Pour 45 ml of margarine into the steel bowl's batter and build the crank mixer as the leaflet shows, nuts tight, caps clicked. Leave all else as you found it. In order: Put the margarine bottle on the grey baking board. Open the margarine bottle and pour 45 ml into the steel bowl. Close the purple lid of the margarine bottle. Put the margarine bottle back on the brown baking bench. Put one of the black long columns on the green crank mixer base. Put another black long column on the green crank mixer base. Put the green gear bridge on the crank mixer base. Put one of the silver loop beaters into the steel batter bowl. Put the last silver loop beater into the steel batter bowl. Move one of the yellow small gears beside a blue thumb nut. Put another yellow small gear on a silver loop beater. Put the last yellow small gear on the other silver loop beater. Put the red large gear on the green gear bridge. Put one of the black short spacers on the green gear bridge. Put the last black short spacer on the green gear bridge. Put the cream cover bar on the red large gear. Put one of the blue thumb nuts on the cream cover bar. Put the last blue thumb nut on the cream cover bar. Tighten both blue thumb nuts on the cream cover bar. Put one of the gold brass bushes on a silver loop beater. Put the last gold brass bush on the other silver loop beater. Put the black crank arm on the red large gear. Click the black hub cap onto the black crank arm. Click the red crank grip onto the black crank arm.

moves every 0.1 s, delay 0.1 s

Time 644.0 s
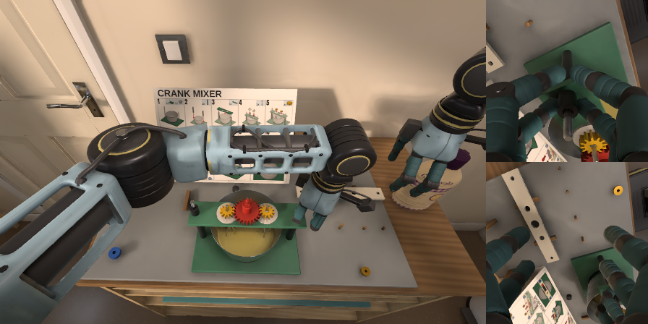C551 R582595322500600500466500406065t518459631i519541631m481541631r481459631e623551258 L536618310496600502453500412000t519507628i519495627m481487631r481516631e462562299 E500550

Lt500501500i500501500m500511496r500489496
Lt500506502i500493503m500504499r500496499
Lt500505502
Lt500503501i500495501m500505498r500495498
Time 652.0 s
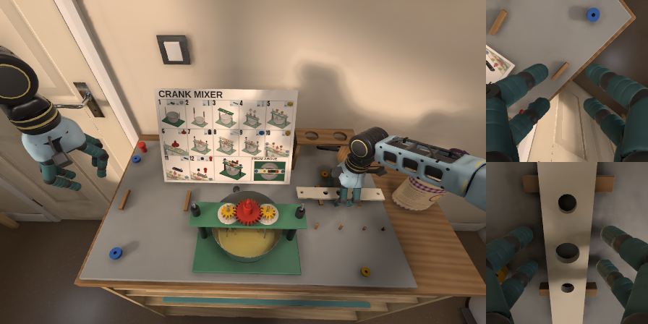C551 R576655348501600500498500400060t518462631i519538631m481538631r481462631e605570283 L418596322500600500423500436033t519524631i519475631m481475631r481525631e376554259 E500550

hold
hold
hold
hold
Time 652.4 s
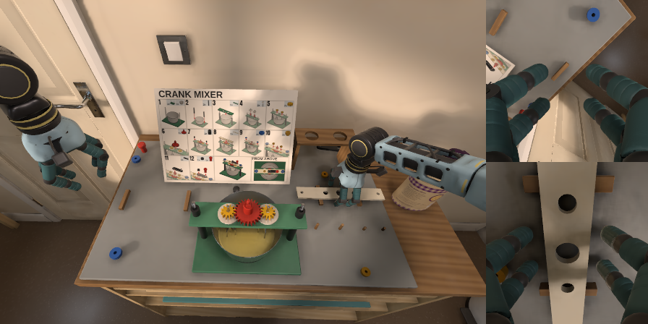C551 R576655348501600500498500400060t518462631i519538631m481538631r481462631e605570283 L418596322500600500423500436033t519524631i519475631m481475631r481525631e376554259 E500550

hold
hold
hold
hold
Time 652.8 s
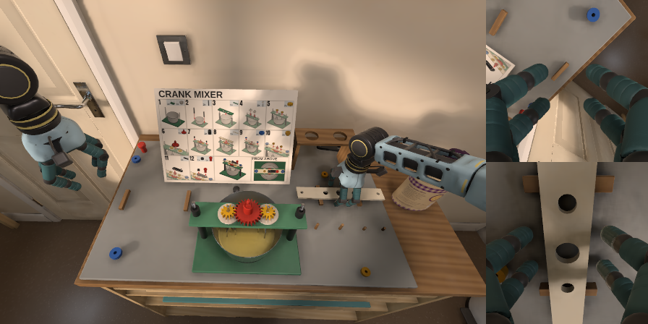C551 R576655348501600500498500400060t518462631i519538631m481538631r481462631e605570283 L418596322500600500423500436033t519524631i519475631m481475631r481525631e376554259 E500550

hold
hold
hold
hold
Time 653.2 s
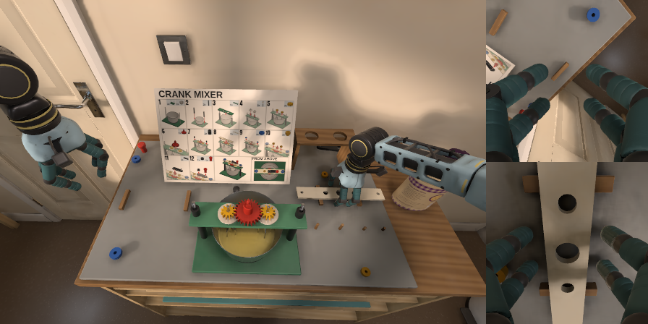C551 R576655348501600500498500400060t518462631i519538631m481538631r481462631e605570283 L418596322500600500423500436033t519524631i519475631m481475631r481525631e376554259 E500550

Rt500512500i500488500m500488500r500512500
hold
Rt500512500i500488500m500488500r500512500
Rt500503499i500496499m500496499r500504499
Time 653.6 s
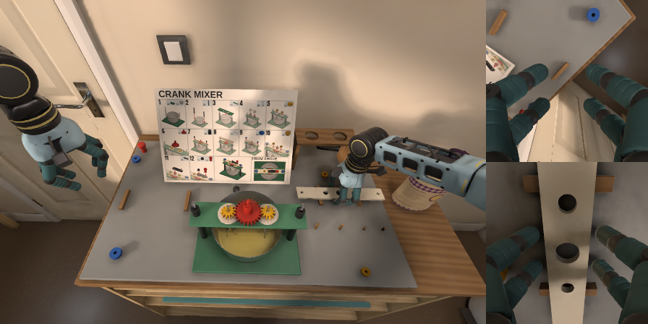C551 R576655348501600500498500400039t518473631i519528631m481528631r481473631e605570283 L418596322500600500423500436033t519524631i519475631m481475631r481525631e376554259 E500550

Rt500510497i500486496m500486496r500514496
Rt500517494i500474491m500474491r500526491
Rt500521493i500468487m500468487r500532487
Rt500520493
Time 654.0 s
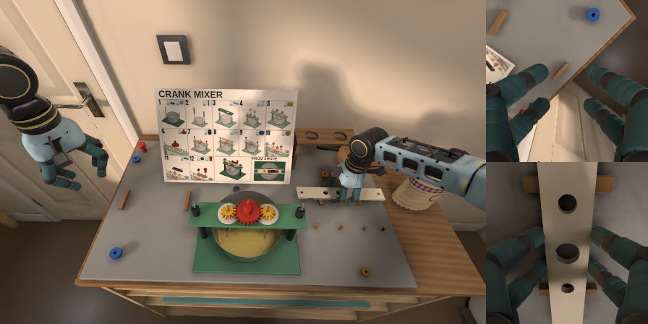C551 R576655348501600500498500400034t518475630i519526631m481525631r481475631e605570283 L418596322500600500423500436033t519524631i519475631m481475631r481525631e376554259 E500550

R499491498
R497477497
R492461495
R484450492
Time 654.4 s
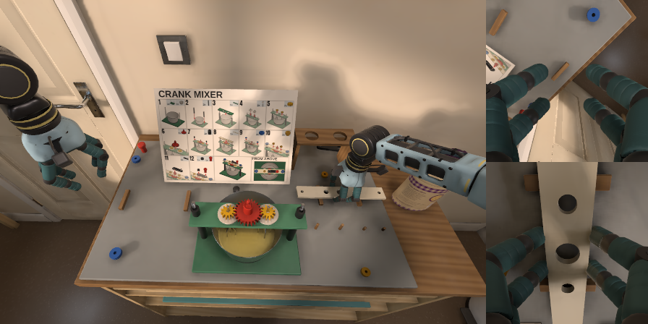C551 R576651347501600500498500400034t518476630i519526631m481525631r481475631e607567282 L418596322500600500423500436033t519524631i519475631m481475631r481525631e376554258 E500550

R479443490e508477498
R476441489 L500499499
R475441488
R475440488
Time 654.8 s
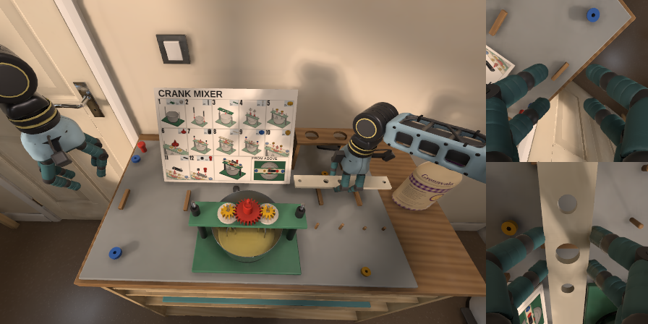C551 R568631344501600501498501400034t518476630i519526631m481525631r481475631e609559281 L418595322500600500423500436033t519524631i519475631m481475631r481525631e376554259 E500550

R475440488
R475440488
R472444487e493479507
R466450484
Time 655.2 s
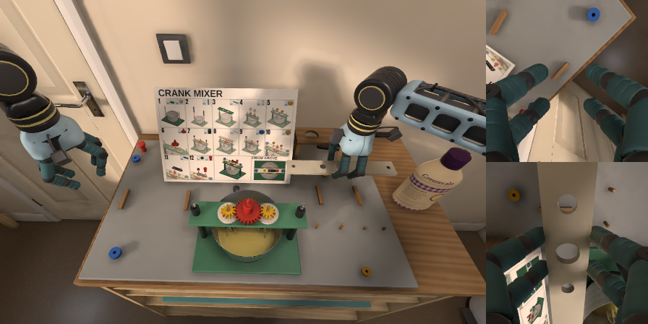C551 R558607340501600501498501400034t518476630i519526631m481525631r481475631e609552282 L418595322500600500423500436033t519524631i519475631m481475631r481525631e376554259 E500550

R457462481
R449477477
R443490475
R441497473500500501500
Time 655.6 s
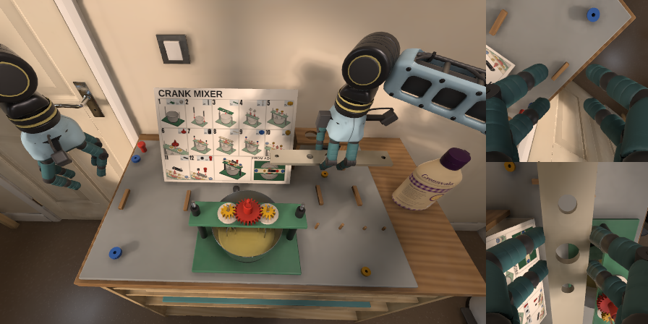C551 R544597334501600501498501400034t518476630i519526631m481525631r481475631e603548288 L418595322500600500423500436033t519524631i519475631m481475631r481525631e376554259 E500550

R441500473e469498522
R441503473e465496522
R442505473
R443506473
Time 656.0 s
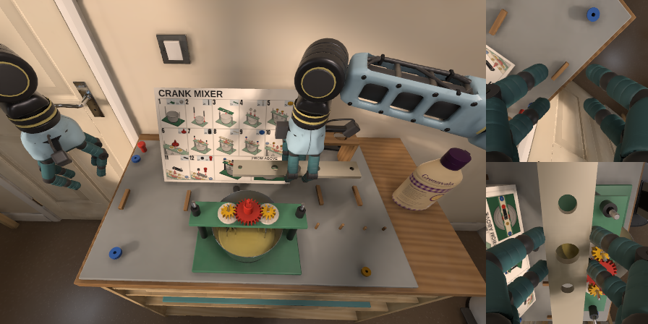C551 R523598325501600501498501400034t518476630i519526631m481525631r481475631e591547295 L418595322500600500423500436033t519524631i519475631m481475631r481525631e377554259 E500550

R449507476
R458506480
R471504486
R486502492
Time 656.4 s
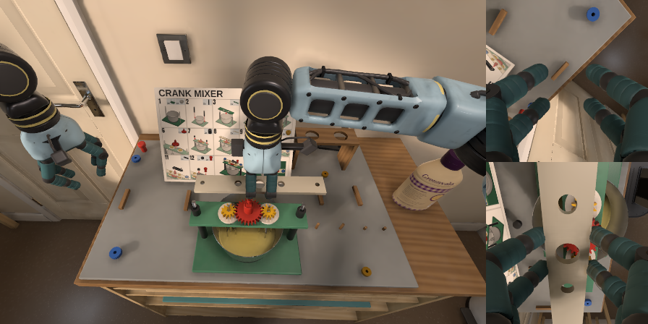C551 R504600316501600501498501400034t518476630i519526631m481525631r481475631e579548301 L418595322500600500423500436033t519524631i519475631m481475631r481525631e377554259 E500550

hold
hold
hold
hold
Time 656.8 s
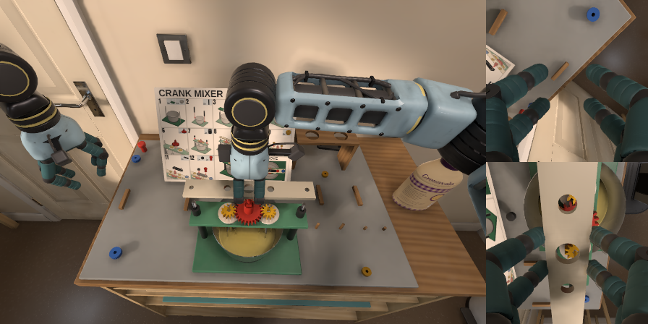C551 R503600316500600500498500400034t518476630i519526631m481525631r481475631e578548301 L418595322500600500423500436033t519524631i519475631m481475631r481525631e377554259 E500550

hold
hold
hold
hold
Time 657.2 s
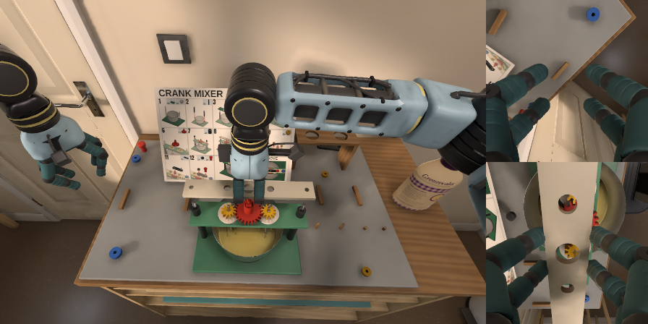C551 R503600316500600500498500400034t518476630i519526631m481525631r481475631e578548301 L418595322500600500423500436033t519524631i519475631m481475631r481525631e377554259 E500550

hold
hold
hold
hold
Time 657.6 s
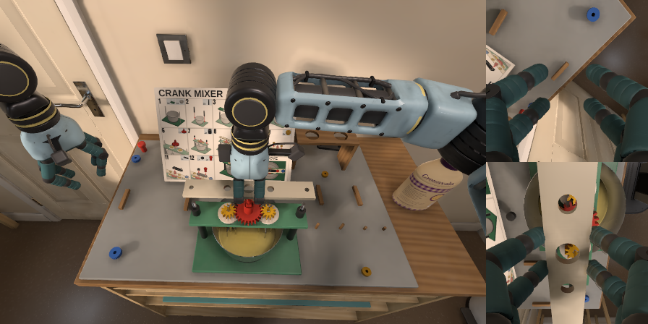C551 R503600316500600500498500400034t518476630i519526631m481525631r481475631e578548301 L418595322500600500423500436033t519524631i519475631m481475631r481525631e377554259 E500550

hold
hold
hold
hold
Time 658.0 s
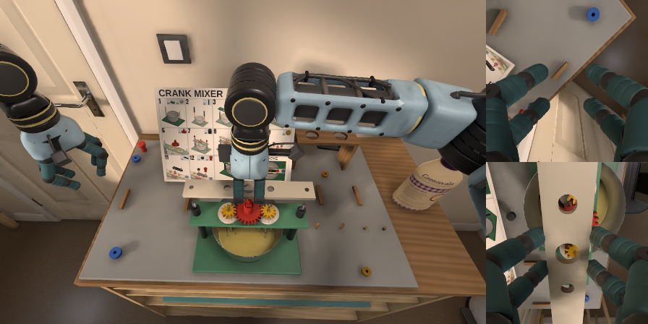C551 R503600316500600500498500400034t518476630i519526631m481525631r481475631e578548301 L418595322500600500423500436033t519524631i519475631m481475631r481525631e377554259 E500550

hold
hold
hold
hold
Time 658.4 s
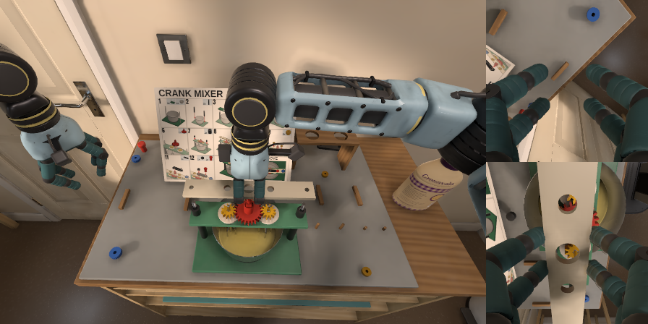C551 R503600316500600500498500400034t518476630i519526631m481525631r481475631e578548301 L418595322500600500423500436033t519524631i519475631m481475631r481525631e377554259 E500550

hold
hold
hold
hold
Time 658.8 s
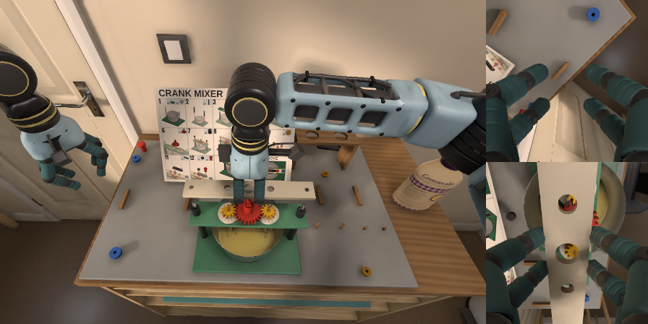C551 R503600316500600500498500400034t518476630i519526631m481525631r481475631e578548301 L418595322500600500423500436033t519524631i519475631m481475631r481525631e377554259 E500550

hold
hold
hold
hold
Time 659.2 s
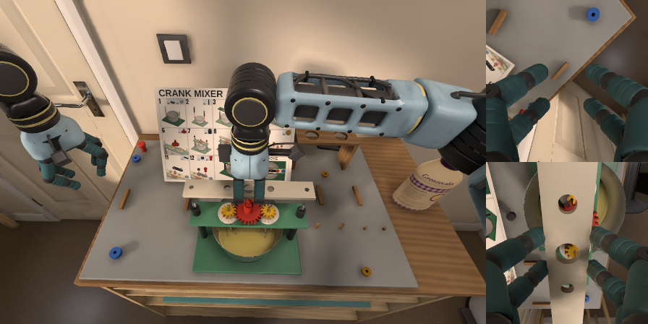C551 R503600316500600500498500400034t518476630i519526631m481525631r481475631e578548301 L418595322500600500423500436033t519524631i519475631m481475631r481525631e377554259 E500550

hold
hold
hold
hold
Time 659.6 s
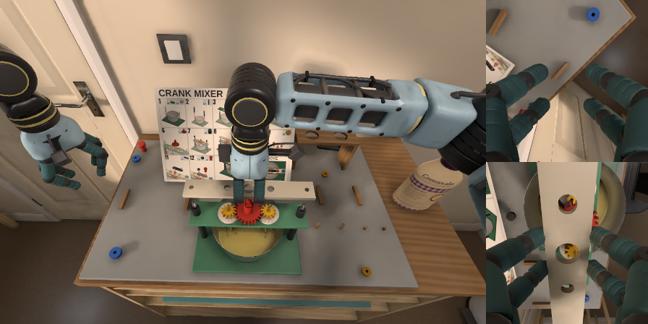C551 R503600316500600500498500400034t518476630i519526631m481525631r481475631e578548301 L418595322500600500423500436033t519524631i519475631m481475631r481525631e377554259 E500550

hold
hold
hold
hold
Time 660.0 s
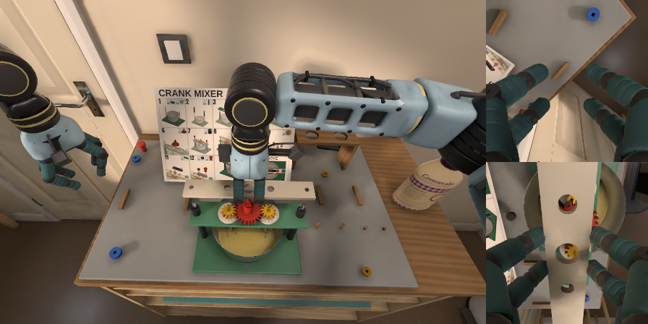C551 R503600316500600500498500400034t518476630i519526631m481525631r481475631e578548301 L418595322500600500423500436033t519524631i519475631m481475631r481525631e377554259 E500550

hold
hold
hold
hold
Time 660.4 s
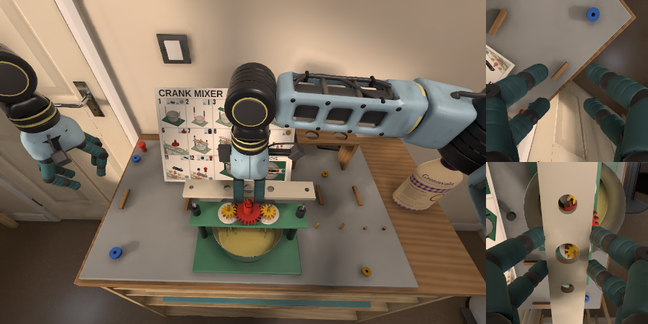C551 R503600316500600500498500400034t518476630i519526631m481525631r481475631e578548301 L418595322500600500423500436033t519524631i519475631m481475631r481525631e377554259 E500550

hold
hold
hold
hold
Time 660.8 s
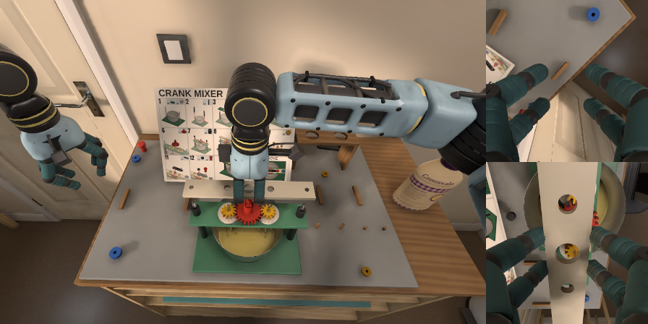C551 R503600316500600500498500400034t518476630i519526631m481525631r481475631e578548301 L418595322500600500423500436033t519524631i519475631m481475631r481525631e377554259 E500550

hold
Rt500519494i500469486m500469486
hold
hold
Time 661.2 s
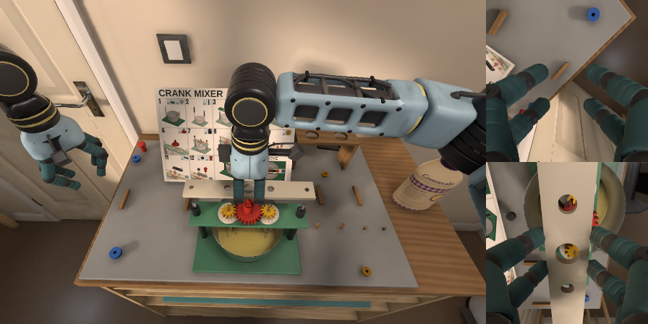C551 R503600316500600500498500400034t518476630i519525630m481525631r481475631e578548301 L418595322500600500423500436033t519524631i519475631m481475631r481525631e377554259 E500550

hold
hold
hold
hold
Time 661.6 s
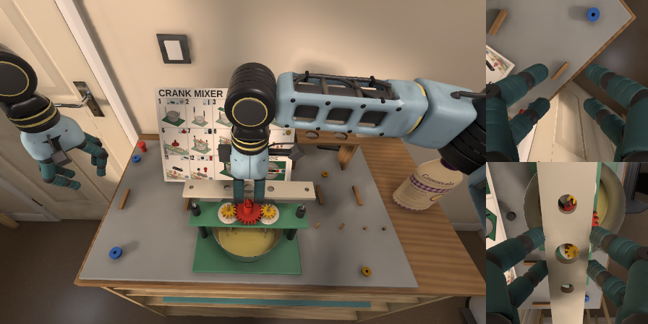C551 R503600316500600500498500400034t518476630i519525630m481525630r481475631e578548301 L418595322500600500423500436033t519524631i519475631m481475631r481525631e377554259 E500550

hold
hold
hold
hold
